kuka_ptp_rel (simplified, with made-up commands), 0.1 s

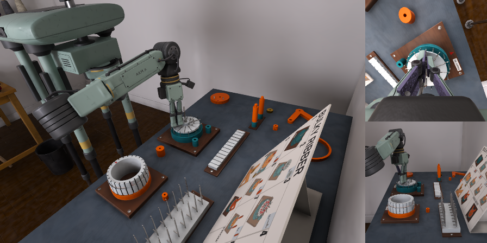R joints 58 101 -65 138 110 -104 -155, 528 43 81, 10 -12 -99, -85 51 -15, 1. Torso joints 579. Base. Camera 983 -438 516, -55 62 -55, 79 60 -11

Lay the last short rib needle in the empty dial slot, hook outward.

PTP_REL {A1 0.40, A2 -0.33, A3 -0.32, A4 -1.35, A5 0.88, A6 0.06, A7 -1.55}
GRIP(0.0)
